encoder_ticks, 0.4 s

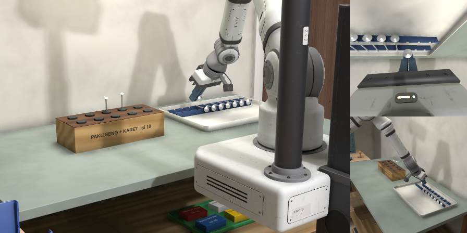R joints 25 45 101 91 20 62, 696 -217 62, 63 8 -77, -14 99 -1, 2. Torso joints 574. Base. Camera -813 948 506, 78 -56 -26, -58 -81 0
2335,2559,3196,3087,2273,2749,2,574,0,0,2048

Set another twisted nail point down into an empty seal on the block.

2344,2540,3107,2593,2395,3106,0,574,0,0,2048
